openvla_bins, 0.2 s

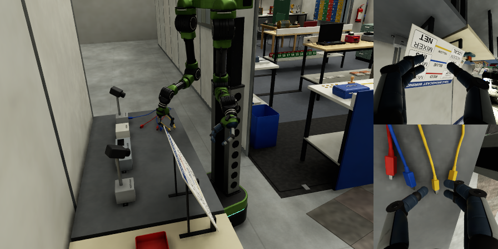R -133 8 2017, 28 86 43, 91 -38 17, 30, tips 0 -24 145, 12 24 146, -12 23 146. L 157 80 1396, -51 80 -32, 76 25 -60, 44, tips 0 31 145, 12 -30 146, -12 -30 147. Base. Camera 899, -3 -91 -42

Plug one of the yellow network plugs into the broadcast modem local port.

129 133 131 131 132 124 48 128 129 128 128 127 128 128 126 128 128 128 128 128 128 128 89 128 128 128 128 128 128 128 128 128 128 128 128
